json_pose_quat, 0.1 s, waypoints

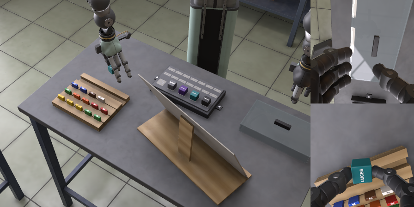R 425 -401 971, 2 4 -100, 72 70 4, 23, tips 0 -22 145, 23 81 144, 0 19 147, -23 77 145. L 587 277 1056, -6 3 -100, 89 -45 -7, 29, tips 0 24 145, 23 -23 147, 0 -23 147, -23 -23 147. Base. Camera 1553 -99 2075, -65 -8 -76, -11 99 -1
{"right": {"position": [0.425, -0.401, 0.971], "rotation": [0.001, 0.388, 0.921, 0.021], "gripper": 0.023, "thumb": [0.000, -0.022, 0.145], "index": [0.023, 0.081, 0.144], "middle": [0.000, 0.019, 0.147], "ring": [-0.023, 0.077, 0.145]}, "left": {"position": [0.587, 0.277, 1.056], "rotation": [0.031, -0.851, -0.523, 0.018], "gripper": 0.029, "thumb": [0.000, 0.024, 0.145], "index": [0.023, -0.023, 0.147], "middle": [0.000, -0.023, 0.147], "ring": [-0.023, -0.023, 0.147]}, "base": [0.000, 0.000, 0.000]}

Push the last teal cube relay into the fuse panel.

{"right": {"position": [0.424, -0.364, 0.972], "rotation": [-0.001, 0.215, 0.976, 0.021], "gripper": 0.007, "thumb": [0.000, -0.013, 0.142], "middle": [0.000, 0.008, 0.143], "ring": [-0.023, 0.078, 0.145]}, "left": {"rotation": [0.032, -0.853, -0.521, 0.018], "gripper": 0.030, "thumb": [0.000, 0.025, 0.145]}}
